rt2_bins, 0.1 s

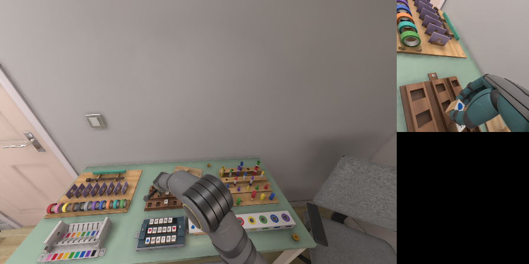R 477 321 71, -2 -1 -100, 90 44 -2, 17, tips 13 24 104, 18 53 105, 3 53 105. Base. Camera 29 152 723, 84 -8 -53, -9 -100 0

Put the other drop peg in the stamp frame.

0 121 124 128 128 129 156 249 128 128 128 128 128 128 128 128 128 128 128 128
